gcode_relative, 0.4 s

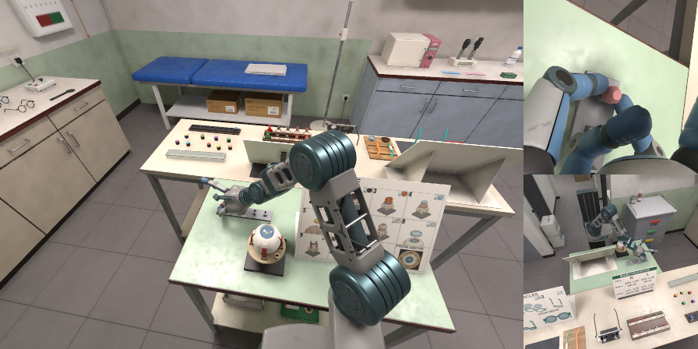R 536 417 39, 25 65 -72, 93 -36 0, 14, tips 0 -17 158, 126 0 136, 0 17 159, 24 0 98. Base. Camera 21 177 733, 71 12 -69, 17 -99 0

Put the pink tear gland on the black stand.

G91 G1 X0.2 Y0.2 Z3.6 A0.0 B0.0 C0.0 S0.5
M100 (thumb) 0.0 2.1 -1.0
M100 (middle) 0.0 -2.2 -1.5
